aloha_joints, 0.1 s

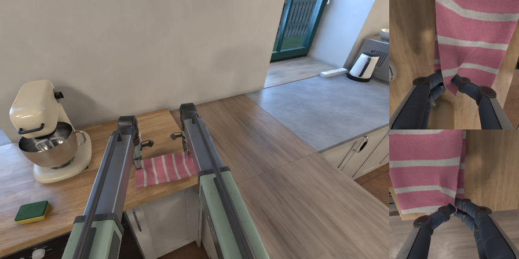R joints 11 91 231 0 -91 -7, 690 -290 36, 0 1 -100, 100 -7 0, 0, tips 0 -6 146, 12 4 148, -12 4 148. L joints -19 91 259 0 -91 15, 694 -46 39, 0 0 -100, -100 6 0, 0, tips 0 3 143, 12 -5 145, -12 -6 145. Torso joints 673. Camera 39 -35 745, 71 -31 -63, -40 -92 0
[-0.324, 1.587, 0.259, -0.003, -1.590, 0.261, 0.00, 0.000, 0.003, 0.143, 0.012, -0.005, 0.145, -0.012, -0.006, 0.145, 0.187, 1.583, 0.231, 0.005, -1.584, -0.121, 0.00, 0.000, -0.006, 0.146, 0.012, 0.004, 0.148, -0.012, 0.004, 0.148, 0.673]

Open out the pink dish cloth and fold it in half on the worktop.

[-0.321, 1.569, 0.265, -0.002, -1.564, 0.247, 0.00, 0.000, -0.003, 0.140, 0.012, 0.001, 0.142, -0.012, 0.001, 0.142, 0.186, 1.564, 0.237, 0.004, -1.564, -0.119, 0.00, 0.000, 0.010, 0.138, 0.012, -0.009, 0.141, -0.012, -0.010, 0.141, 0.673]
